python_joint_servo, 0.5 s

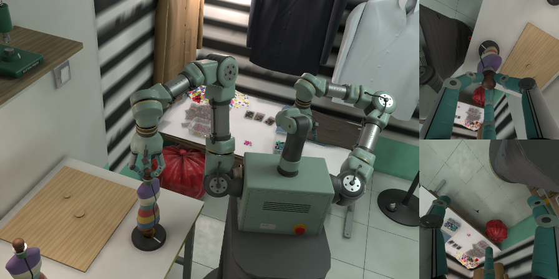R joints 116 29 -86 114 -101 117 138, 380 -95 169, 0 0 -100, 0 100 0, 142, tips 0 -82 147, 71 41 147, -71 41 147. L joints 159 1 47 113 -134 -98 -163, -47 438 315, 0 0 -100, -57 82 0, 23, tips 0 19 146, 17 -10 146, -17 -10 146. Torso joints 172. Base. Camera -988 294 1191, 79 -3 -62, 3 -100 8
right.servo_j([2.032, 0.512, -1.506, 1.997, -1.768, 2.043, 2.407])
right.gripper.move(0.142)
right.move_thumb(0.000, -0.082, 0.147)
right.move_index(0.071, 0.041, 0.147)
right.move_middle(-0.071, 0.041, 0.147)
left.servo_j([2.779, 0.018, 0.812, 1.974, -2.341, -1.707, -2.849])
left.gripper.move(0.023)
left.move_thumb(0.000, 0.019, 0.146)
left.move_index(0.017, -0.010, 0.146)
left.move_middle(-0.017, -0.010, 0.146)
torso.move(0.172)
base.move(0.000, 0.000, 0.000)

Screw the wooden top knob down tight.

left.servo_j([2.706, 0.091, 0.712, 1.972, -2.241, -1.761, -2.542])
left.gripper.move(0.030)
left.move_thumb(0.000, 0.023, 0.146)
left.move_index(0.021, -0.012, 0.146)
left.move_middle(-0.021, -0.012, 0.147)
